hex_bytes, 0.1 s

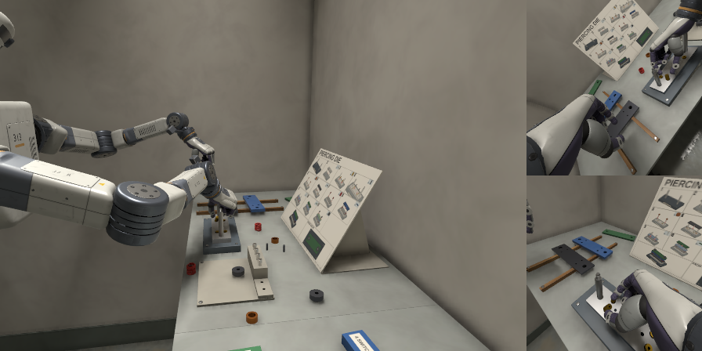R -150 362 1040, -29 86 42, 86 4 51, 10, tips 15 29 124, 15 65 125, 6 43 74, -10 40 66, -21 39 59. L -232 265 1251, 0 100 0, -98 0 18, 11, tips 15 -28 124, 15 -66 125, 6 -43 74, -10 -40 66, -21 -39 59. Base. Camera 1209, 0 22 98, 100 0 0

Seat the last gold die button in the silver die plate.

7FC801821800800800EFF8008117FE800800800800800800800800800800800800800800800800800800E25800800800800800800800800800800800800800800800800800800
